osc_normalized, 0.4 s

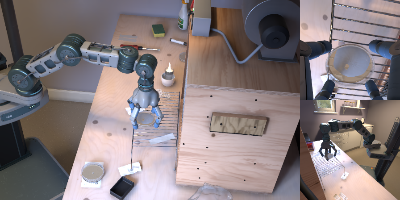R 602 394 148, 0 0 -100, 98 22 0, 96, tips 0 -57 158, 59 0 158, 0 58 158, -58 0 158. Camera 1534 -392 1302, -57 49 -66, 63 77 3

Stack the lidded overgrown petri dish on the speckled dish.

[0.000, 0.000, 0.000, 0.000, 0.000, 0.000, 0.08, 0.000, 0.008, -0.004, -0.003, 0.000, -0.005, 0.000, -0.007, -0.004, 0.011, 0.000, -0.005]
